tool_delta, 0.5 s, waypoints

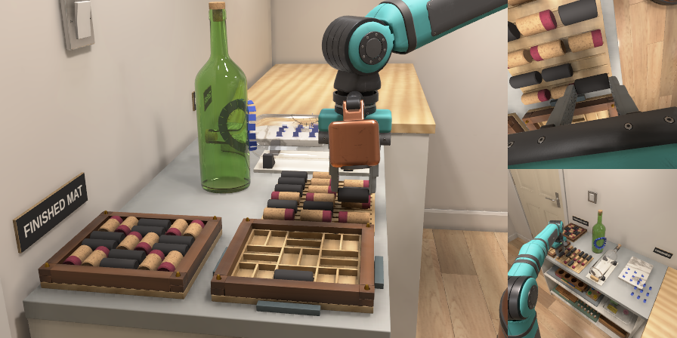R 152 332 902, 0 100 0, 98 0 -20, 49. Camera 405, -1 32 95, 100 3 0

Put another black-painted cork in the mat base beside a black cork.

R327443494500499499490
